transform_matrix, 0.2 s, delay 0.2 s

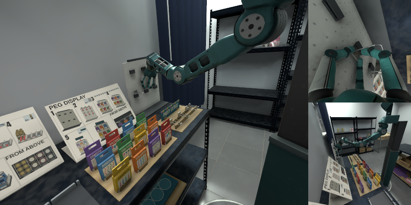R 743 156 188, 30 21 -93, -86 49 -17, 24, tips 0 -23 153, 12 7 149, -22 13 153. Base. Camera -236 462 462, 88 -31 -37, -37 -92 -11
matrix: -0.418 -0.857 0.302 0.743 -0.848 0.487 0.207 0.156 -0.325 -0.169 -0.931 0.188; gripper: 0.024; thumb: 0.000 -0.023 0.153; index: 0.012 0.007 0.149; middle: -0.022 0.013 0.153
base: 0.000 0.000 0.000

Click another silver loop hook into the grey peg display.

matrix: -0.422 -0.855 0.301 0.744 -0.847 0.490 0.204 0.156 -0.322 -0.169 -0.932 0.186; gripper: 0.029; thumb: 0.000 -0.026 0.153; index: 0.014 0.008 0.149; middle: -0.023 0.013 0.153
